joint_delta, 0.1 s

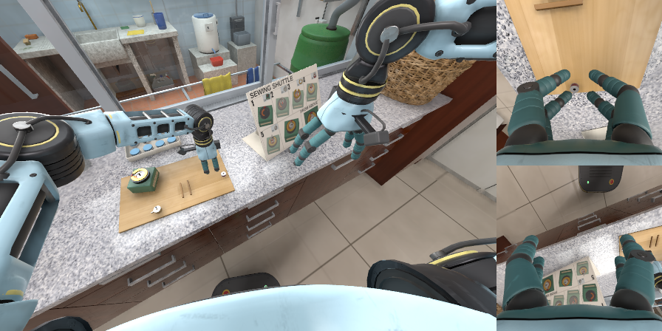R joints -13 130 37 125 -48 81 140, 351 -216 316, 0 0 -100, 0 100 0, 112, tips 19 -66 131, 19 66 131, -19 66 131, -19 -66 131. L joints 96 15 -117 72 -76 69 62, 538 76 73, -1 1 -100, 99 16 -1, 25, tips 18 21 131, 19 -20 130, -19 -19 130, -19 20 130. Torso joints 818. Base. Camera 128 -12 590, 60 -9 -79, -14 -99 0

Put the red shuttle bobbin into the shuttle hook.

R500500500500500500500500 L468415510426500497528505t500502501i500497501m500496501r500503501 B500500500
